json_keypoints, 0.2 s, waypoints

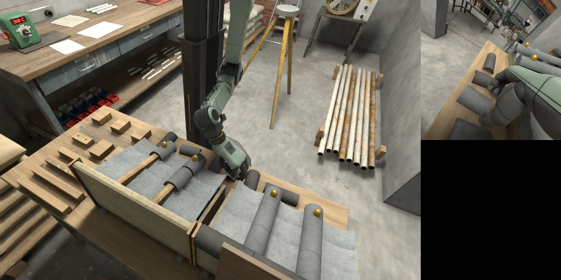R 333 -405 50, -1 1 -100, 100 -1 -1, 63, tips 19 15 149, 31 97 150, 8 97 150, -13 49 79. Base. Camera 557 -910 788, -38 58 -72, 81 58 3
{"arm": {"points": [334.6, -405.6, 169.7, 292.0, -404.3, 50.2, 374.7, -405.3, 49.3], "thumb": [19.4, 14.8, 148.9], "index": [30.8, 96.7, 150.1], "middle": [8.3, 96.5, 150.3], "ring": [-13.3, 48.6, 79.4]}, "base": [0.0, 0.0, 0.000]}

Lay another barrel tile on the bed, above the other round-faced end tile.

{"arm": {"points": [333.8, -403.7, 153.6, 296.5, -402.8, 33.7, 370.5, -403.1, 33.5], "thumb": [19.4, 18.8, 148.9], "index": [30.8, 91.7, 150.1], "middle": [8.3, 90.5, 150.3], "ring": [-13.3, 48.5, 78.7]}}
